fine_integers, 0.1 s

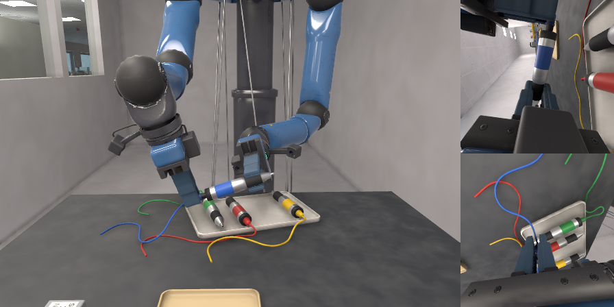R 635 -90 935, -24 27 -93, -96 -20 19, 10. L 612 23 962, 99 3 -10, -10 29 -95, 19. Camera 1213 42 1158, -97 -10 -24, -10 99 -1
63494,-9008,93459,-23268,19586,5554,1009,61172,2346,96250,-10706,13940,-9301,1885

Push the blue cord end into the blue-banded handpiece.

63369,-8523,93621,-23266,19584,5567,11,61162,2355,96271,-10707,13932,-9315,0
